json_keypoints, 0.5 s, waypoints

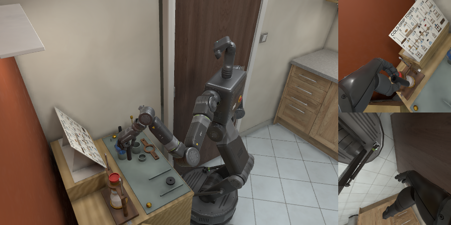R 91 -196 717, -81 -41 -42, 54 -26 -80, 96, tips 15 -12 123, 21 106 124, 4 106 125, -13 107 122, -28 104 102. L 232 649 1169, 0 -1 -100, -75 -66 1, 15, tips 15 -31 124, 24 -61 125, 6 -60 125, -10 -43 56, -22 -42 51. Base. Camera -422 1314 2055, 42 -68 -59, -85 -53 0
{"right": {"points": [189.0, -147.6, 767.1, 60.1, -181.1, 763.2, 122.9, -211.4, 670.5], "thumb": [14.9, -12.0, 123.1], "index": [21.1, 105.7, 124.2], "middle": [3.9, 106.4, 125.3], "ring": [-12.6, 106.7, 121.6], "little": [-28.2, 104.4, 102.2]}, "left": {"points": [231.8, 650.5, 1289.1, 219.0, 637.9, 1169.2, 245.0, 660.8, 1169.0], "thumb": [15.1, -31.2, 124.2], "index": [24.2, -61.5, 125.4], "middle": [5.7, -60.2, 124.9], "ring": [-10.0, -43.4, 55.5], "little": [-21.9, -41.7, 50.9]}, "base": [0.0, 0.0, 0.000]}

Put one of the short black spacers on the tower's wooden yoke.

{"right": {"points": [188.6, -147.7, 767.2, 59.7, -181.2, 763.4, 122.5, -211.4, 670.6]}, "left": {"points": [175.6, 790.5, 1333.4, 169.4, 781.6, 1213.5, 180.6, 798.4, 1213.4], "thumb": [16.0, -47.2, 119.2], "index": [22.2, -52.0, 122.4], "middle": [5.6, -53.6, 122.4], "ring": [-10.4, -43.0, 55.6], "little": [-21.3, -41.2, 51.2]}}
